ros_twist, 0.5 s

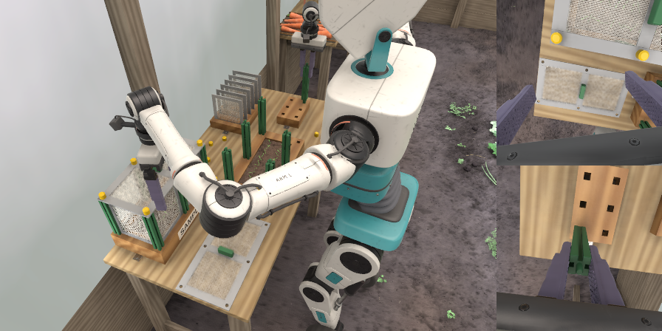R 409 -455 186, 0 0 -100, 100 9 0, 24. L 450 400 308, 0 0 -100, 42 -91 0, 128. Base. Camera -82 867 1025, 37 -61 -70, -87 -48 -4

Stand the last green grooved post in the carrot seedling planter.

right_twist: {linear: {x: -0.041, y: 0.124, z: 0.132}, angular: {x: 0.00, y: 0.00, z: 0.00}}
right_gripper: {position: 0.000}
left_twist: {linear: {x: 0.000, y: 0.000, z: 0.000}, angular: {x: 0.00, y: 0.00, z: 0.00}}
left_gripper: {position: 0.128}
cmd_vel: {linear: {x: 0.000, y: 0.000}, angular: {z: 0.000}}
